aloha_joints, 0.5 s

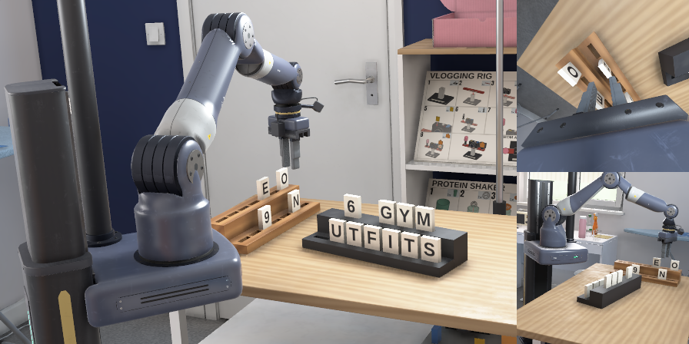R joints -46 60 48 0 72 29, 483 439 948, -1 -1 -100, 30 -95 0, 26. Torso joints 544. Base. Camera -296 -1511 1472, 32 91 -25, 93 -35 -7
[-0.803, 1.049, 0.839, 0.002, 1.263, 0.501, 0.24, 0.544, 0.000, 0.000, 0.000]

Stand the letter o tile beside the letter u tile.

[-0.874, 1.241, 0.482, 0.002, 1.426, 0.229, 0.24, 0.544, 0.000, 0.000, 0.000]
